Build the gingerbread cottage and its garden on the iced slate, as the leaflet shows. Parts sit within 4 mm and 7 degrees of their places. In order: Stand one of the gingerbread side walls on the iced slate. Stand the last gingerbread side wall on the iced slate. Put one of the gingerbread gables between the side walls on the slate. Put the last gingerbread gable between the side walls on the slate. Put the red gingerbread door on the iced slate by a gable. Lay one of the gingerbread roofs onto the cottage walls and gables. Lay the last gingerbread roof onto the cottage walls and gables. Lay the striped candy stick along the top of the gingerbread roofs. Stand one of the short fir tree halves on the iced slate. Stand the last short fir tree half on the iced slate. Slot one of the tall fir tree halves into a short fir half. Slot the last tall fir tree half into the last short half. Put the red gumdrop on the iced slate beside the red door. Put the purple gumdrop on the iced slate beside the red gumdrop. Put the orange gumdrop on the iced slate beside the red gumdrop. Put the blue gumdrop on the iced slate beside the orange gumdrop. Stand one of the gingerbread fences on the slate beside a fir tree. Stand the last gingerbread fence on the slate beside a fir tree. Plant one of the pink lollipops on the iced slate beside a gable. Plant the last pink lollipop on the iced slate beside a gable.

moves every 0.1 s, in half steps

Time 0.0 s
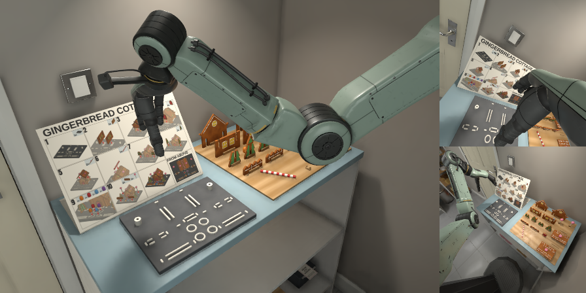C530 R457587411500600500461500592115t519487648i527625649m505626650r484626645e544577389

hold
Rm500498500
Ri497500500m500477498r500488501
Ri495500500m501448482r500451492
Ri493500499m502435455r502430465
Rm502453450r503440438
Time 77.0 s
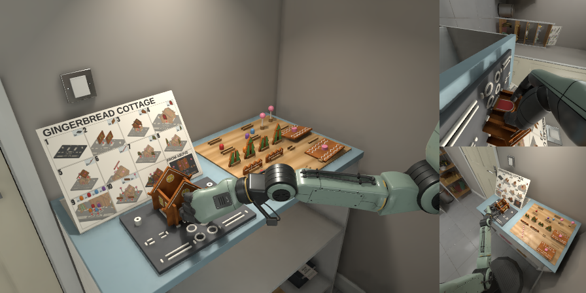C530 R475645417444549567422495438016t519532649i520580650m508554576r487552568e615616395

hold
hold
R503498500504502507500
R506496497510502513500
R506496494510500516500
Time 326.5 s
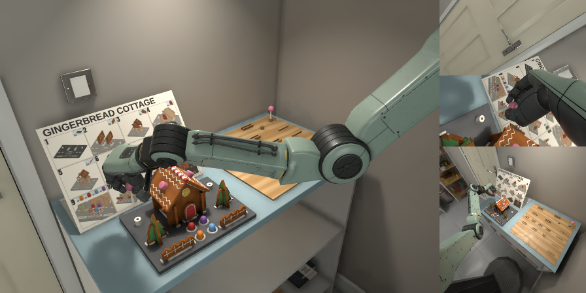C530 R436627416492592539408478533013t519540649i531570649m508574649r487551568e556590391

R493516513479500490500
R495518513479500490500
R494516511479500490500
R496514510480500491500
R496506507489500494500t498512496
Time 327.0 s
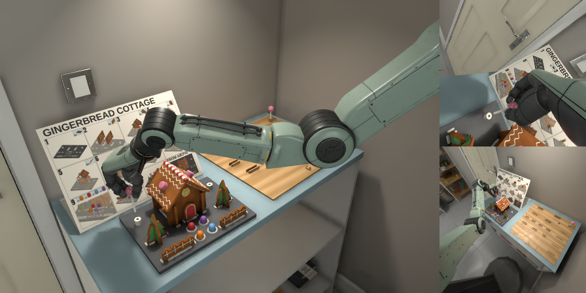C530 R435631418501598520407494536013t519540649i531570649m508574649r487551568e550584397

R500504503496500498500
hold
hold
R501504499
R501510499
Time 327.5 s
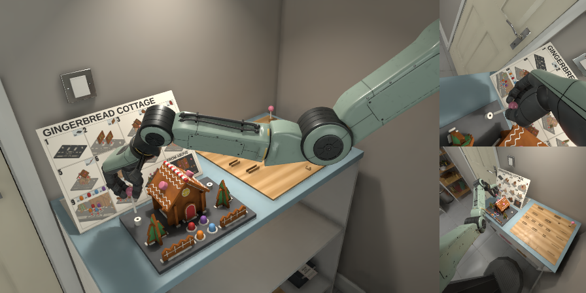C530 R435632418502598518407495536013t519540648i531569649m508574649r487551568e549583397

R503514497
R504514496
R503512497
R501510499
R500508500
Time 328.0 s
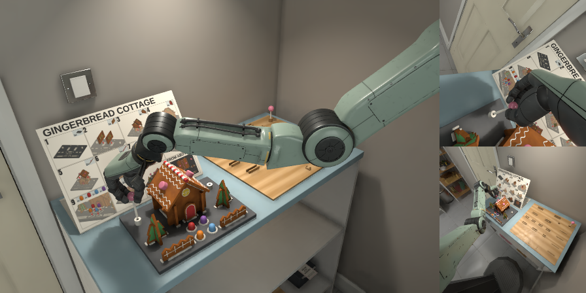C530 R435636418502598518407495536013t519540648i531569649m508574649r487551568e550584397

hold
hold
R501500501
hold
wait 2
R500502500
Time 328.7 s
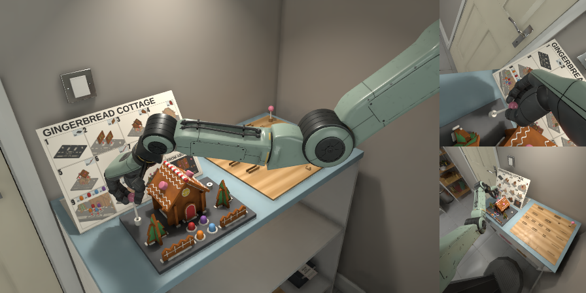C530 R435637418502598518407495536013t519540648i531569649m508574649r487551568e550584397

R500504500
R499504501
R500504503
R500504503
R500504503
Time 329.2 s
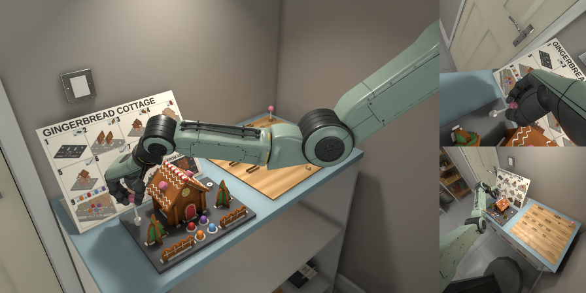C530 R435638418502598518407495536013t519540648i531569649m508574649r487551568e550584397

R497502503
R499502501
R501502499504500502500
R506502494510500504500
R506502489513500507500t500512496
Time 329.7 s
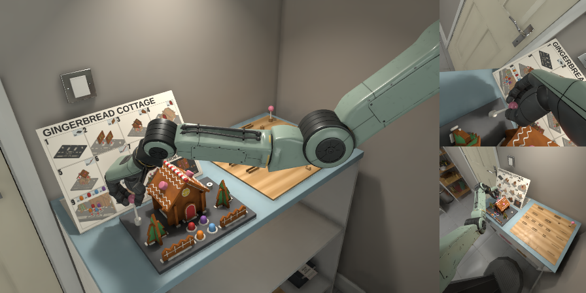C530 R435639418500598522407492536013t519540648i531569649m508574649r487551568e551585396

R504502490511500506500
R503500494508500503500
hold
R500500500500500500500
hold
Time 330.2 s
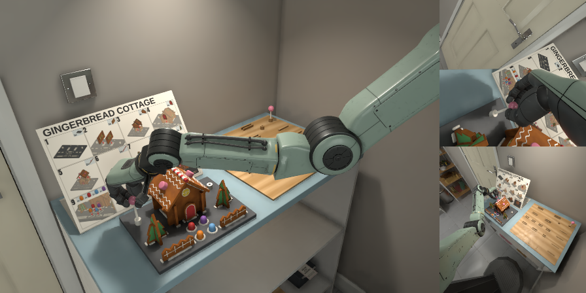C530 R436639417498596528407488535013t519540648i531570649m508574649r487551568e553587394

R501500499
R504502496506500503500
R506504492513500507500
R506504489515500507500
R506504489515500507500
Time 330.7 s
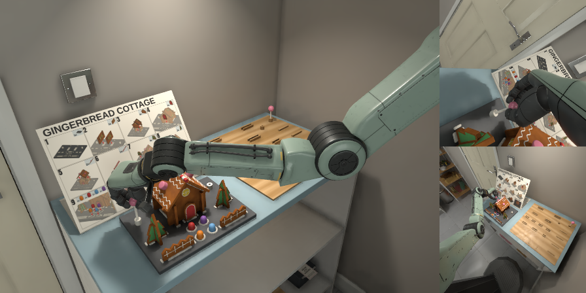C530 R436639416494594535408481534013t519540648i531570649m508574649r487551568e556590392

R504506490514500506500
R503508492510500504500
R503508494507500504500
R503508497506500503500
R501506499
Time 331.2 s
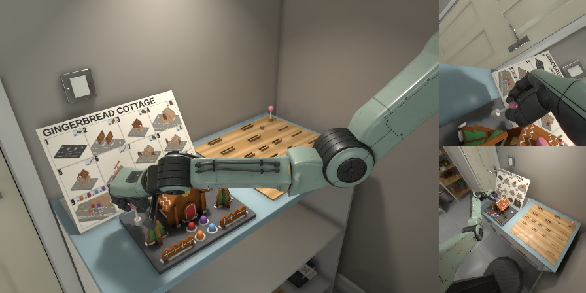C530 R437641415490590543409474532013t519540648i531570649m508574649r487551568e558592390

R501504499
hold
hold
R500500500
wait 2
Rt499506499m500495498
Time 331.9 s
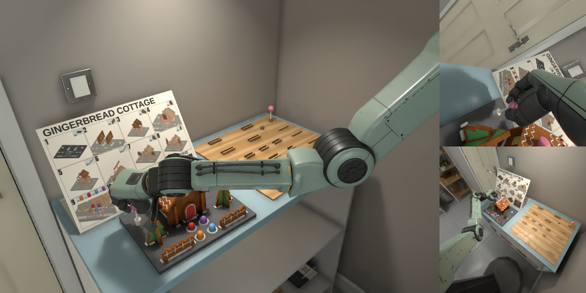C530 R437642414490589543409474532013t519540648i531570649m508574649r487551568e558592390

Rt500501500i500499500m500499500
Rt500499500i500501500m500501500
hold
Rt500499500i500502500m500501500
R500498500i500502500m500501500
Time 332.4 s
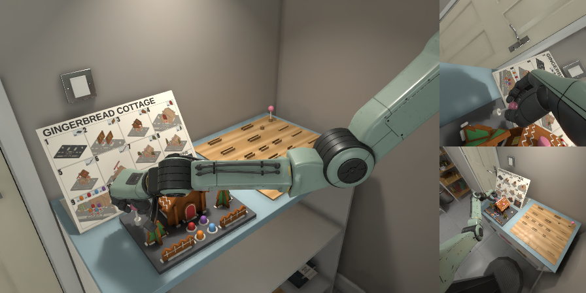C530 R437642414490590543409474532017t519538649i531571649m508576650r487551568e558592390

Rt500495500i500506500m500505500r500500501
Rt500492500i500509501m500508500r500498505
Ri500509501m500506500r500497508
Rt500496500m500502500r500497508
Rm500499500r500499506
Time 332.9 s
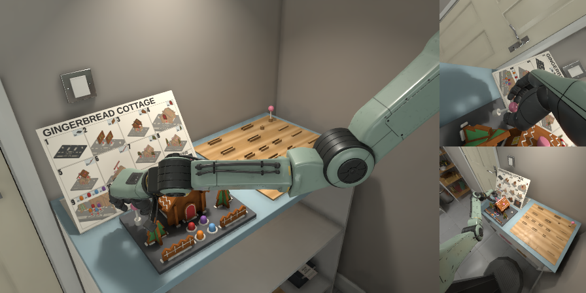C530 R437642414490590543409474532033t519530649i531581650m508583650r487548576e558592390

Rr500500504
hold
hold
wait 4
R501488501
R501470501
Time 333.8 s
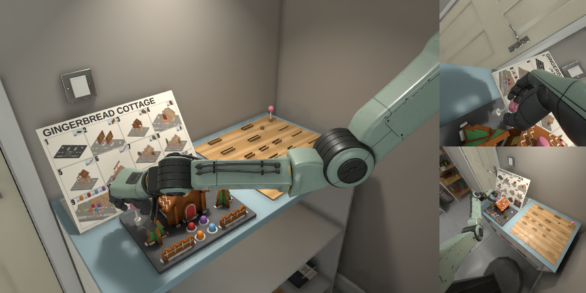C530 R437641414490590543409474532033t519530649i531582650m508582650r487548579e558592390

R501450501
R504432504
R511418514
R522414529499502499500
R533424549497506497500
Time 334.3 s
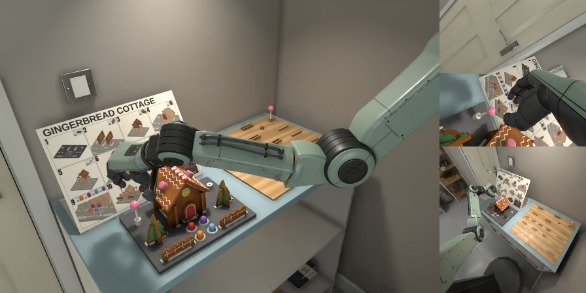C530 R440622418490590543409474532033t519530649i531582650m508582650r487548579e559593391

R546444566497508497500
R555466578496508498500
R557482584496508498500
R559492588497508497500
R559498588497508497500
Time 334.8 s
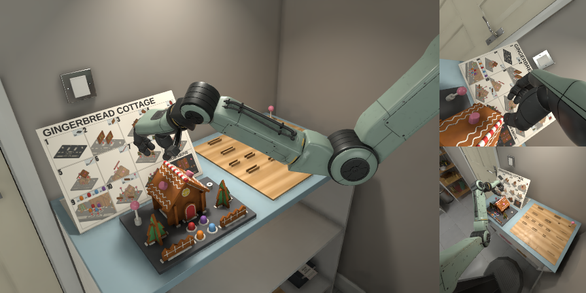C530 R454612438493591540411476539033t519530649i531582650m508582650r487548579e566598400

R559498585496508498500
R559498585496508498500
R559498585497508497500
R559500585497508497500
R559498585496508498500
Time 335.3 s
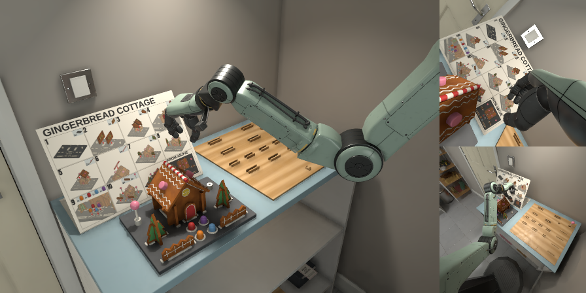C530 R471612461497593537414479546033t519530649i531582650m508582650r487548579e575602409

R559500585496508498500
R559502585497508497500
R557504584497508497500
R557504584496508498500
R559504585496508498500
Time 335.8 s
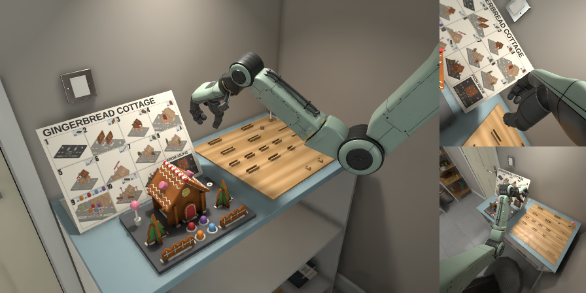C530 R487613484501594533417482553033t519530649i531582650m508582650r487548579e581604417

R559506585496508498500
R559508585496508498500
R559510585497508497500
R559510585497508497500
R557510584497508500500
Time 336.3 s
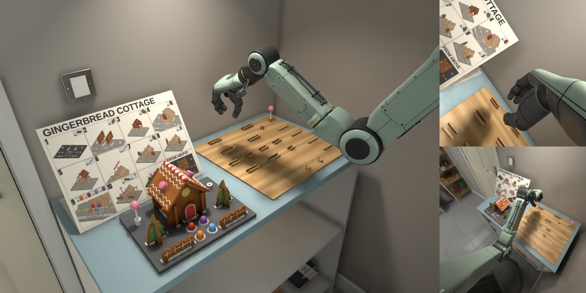C530 R504615507505596529421486560033t519530649i531582650m508582650r487548579e586603427

R557512584497508500500
R559512585497508497500
R559514585497508497500
R557516584497508500500
R557516584497508500500
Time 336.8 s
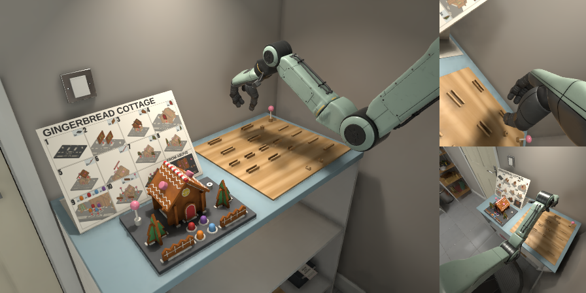C530 R520619531508597525425489566033t519530649i531582650m508582650r487548579e590600438

R559518582496508498500
R557516584499508499500
R557518584499508499500
R557518584497506500500
R557516584497506500500
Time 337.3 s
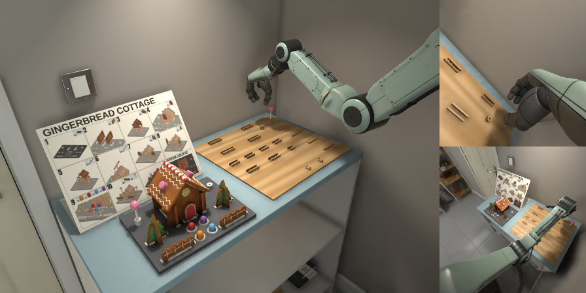C530 R537624553510597520430493571033t519530649i531582650m508582650r487548579e594594451

R559516582499508499500
R552518575499508499500
R545520565497506500500
R531524547499504499500
R514530523
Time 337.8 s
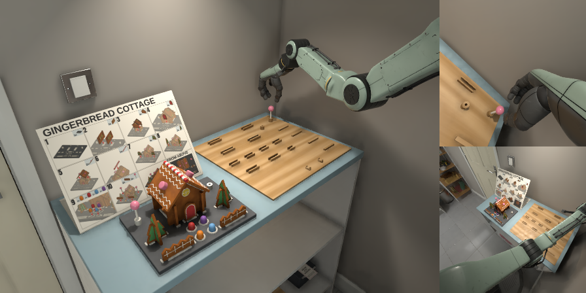C530 R550630572513598516434496575033t519530649i531582650m508582650r487548579e598584463

R501526504
R497514497
hold
hold
hold
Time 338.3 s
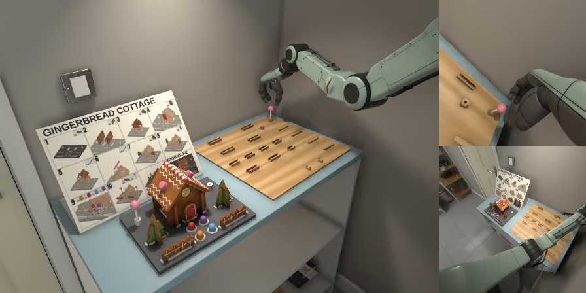C530 R551633573513598517434496575033t519530649i531582650m508582650r487548579e598584463

R497516497500502503500
R494530494
R494536494
R496530496
R497518497
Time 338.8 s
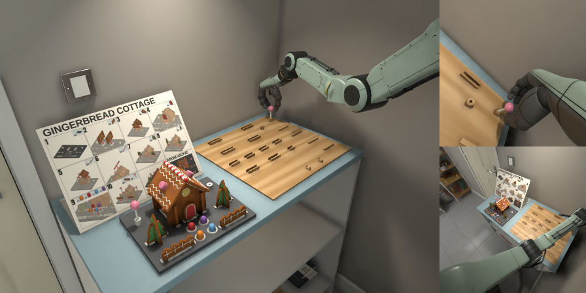C530 R549640571512598517435495576033t519530649i531582650m508582650r487548579e598586462

R499506499
hold
hold
Rt500503500i500496500m500497500
Rt500505500i500495500m500495500
Ri500495500
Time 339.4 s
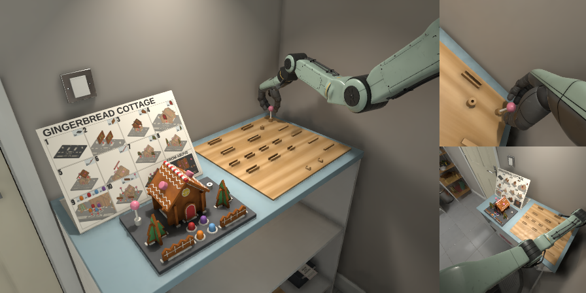C530 R549641571512598517435495576028t519532649i531579650m508580650r487548579e598586462

Rt500504500i500495500m500495500
Rt500504500i500495500m500495500
Rt500504500i500495500m500495500
Rt500499500i500494500m500495500
Rt500502499i500498499m500499499
